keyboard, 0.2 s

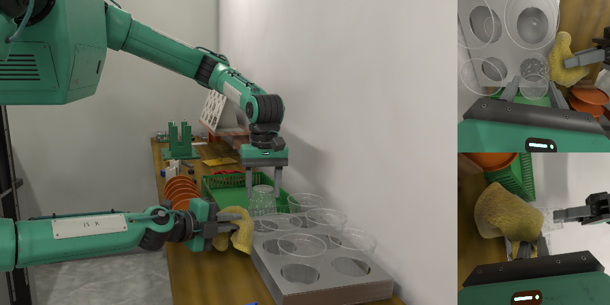R 16 366 813, 82 17 55, 14 -99 10, 12. L 87 312 867, 0 100 0, -100 0 -7, 58. Base. Camera 452, 0 23 97, 100 0 0

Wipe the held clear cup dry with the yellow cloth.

R> d8 w5 x5 L> x2
